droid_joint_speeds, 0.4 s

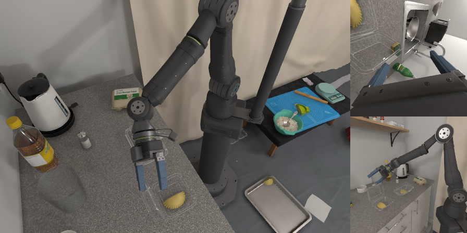R joints -64 23 92 73 48 -40, 136 610 202, -43 77 -48, -64 12 76, 110. Camera -18 858 818, 21 -63 -75, -95 -31 -1

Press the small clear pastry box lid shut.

[-0.43, -0.44, 0.52, -0.55, -0.73, 0.52, 0.00]
